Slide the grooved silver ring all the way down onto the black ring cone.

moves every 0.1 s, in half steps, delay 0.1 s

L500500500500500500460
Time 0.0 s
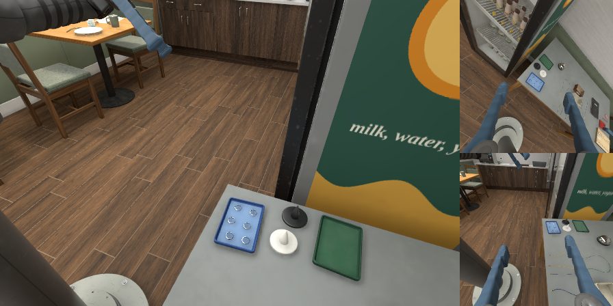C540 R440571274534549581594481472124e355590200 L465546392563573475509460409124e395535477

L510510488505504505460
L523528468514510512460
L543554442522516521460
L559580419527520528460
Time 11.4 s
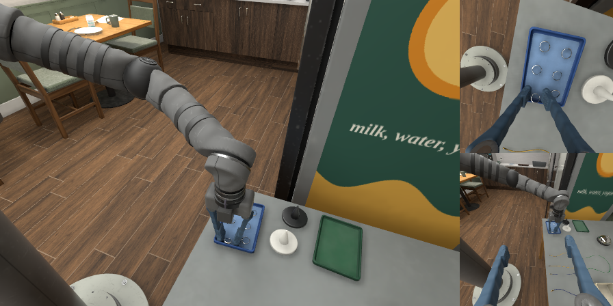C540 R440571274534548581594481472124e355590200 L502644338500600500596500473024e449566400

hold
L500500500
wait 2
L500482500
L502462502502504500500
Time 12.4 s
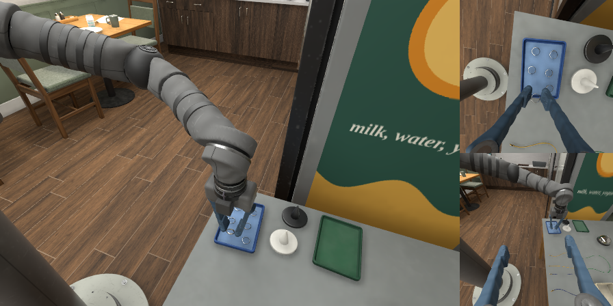C540 R440571274534548581594481472124e355590200 L505633339505599510591499458020e451559400

L606446541540568473500e517424467
L621462545534564470500
L629480543528560471500e504474489
L633494545520558474500e502490498
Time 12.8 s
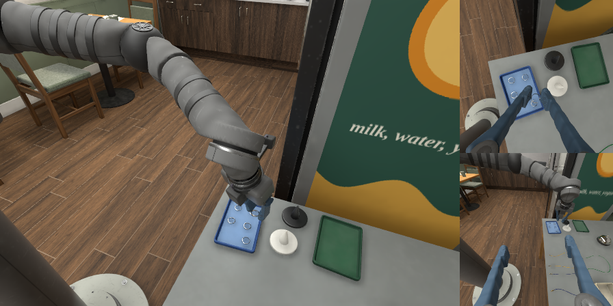C540 R440571274534549581594481472124e355590200 L522624345528593525568500426020e455545393

L631508543511558482500
L624518540504558489500
L598526530501552494500
L568526521499544496500
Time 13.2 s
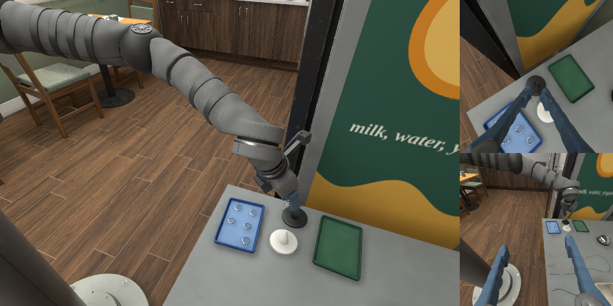C540 R440571274534549581594481472124e355590200 L544625353544588519539501408020e455545392

L536522508497528496500
L517516505498514498500
hold
L502506500500502498500
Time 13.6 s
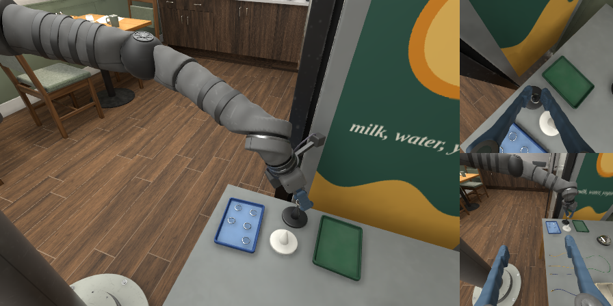C540 R440571274534549581594481472124e355590200 L551628354547587512524500403020e454549392

hold
hold
hold
L498506502
L497512507
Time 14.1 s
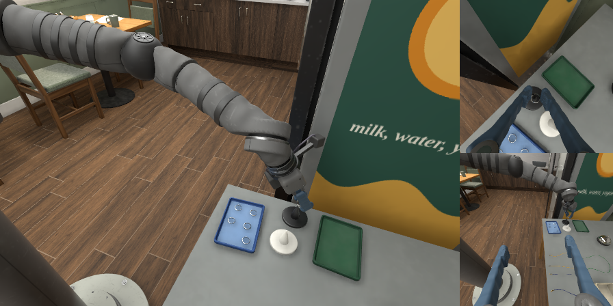C540 R440571274534548581594481472124e355590200 L551629354548587511523500403020e454550393

L495522507
L497528505
L498532500
L500534500
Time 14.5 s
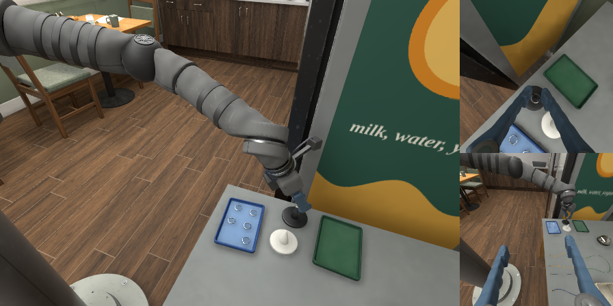C540 R440571274534548581594481472124e355590200 L550632355548587511523500403020e453552393

L500532500
L500528500
L500520500
L500518500
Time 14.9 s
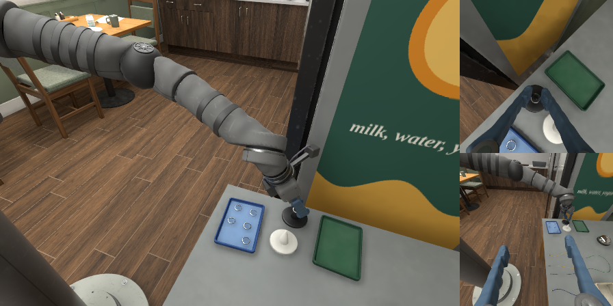C540 R440571274534549581594481472124e355590200 L550637355548587511523500403020e453555391

L500512500
L500510500
hold
hold
